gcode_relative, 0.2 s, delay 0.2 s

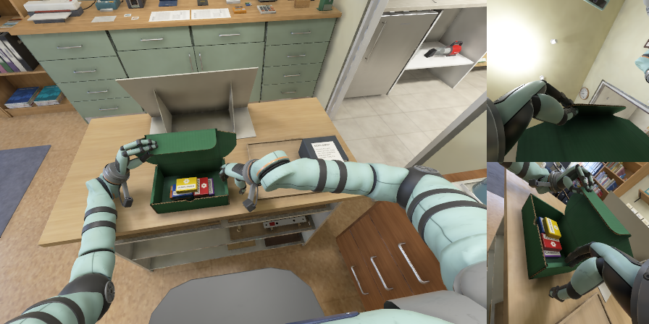R 404 -26 934, 9 7 -99, 74 66 12, 53, tips 13 7 105, 18 72 106, 4 72 105. L 486 176 1036, 38 -93 3, 6 -1 -100, 0, tips 17 -37 103, 19 -47 107, 10 -51 107. Base. Head -8 50. Camera 91 -10 1451, 60 -9 -79, -14 -99 1

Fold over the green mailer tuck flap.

T1 G91 G1 X0.0 Y0.0 Z0.0 A0.0 B0.0 C0.0 S45.3
T1 M100 (thumb) 0.0 6.4 0.0
T1 M100 (index) -0.5 -4.2 0.0
T1 M100 (middle) 0.2 -2.9 0.0
T2 G91 G1 X-8.0 Y0.5 Z4.6 A0.0 B2.4 C0.2 S0.3
T2 M100 (thumb) -3.3 18.2 11.1
T2 M100 (index) 2.8 -17.2 7.5
T2 M100 (middle) 4.1 -13.1 6.7
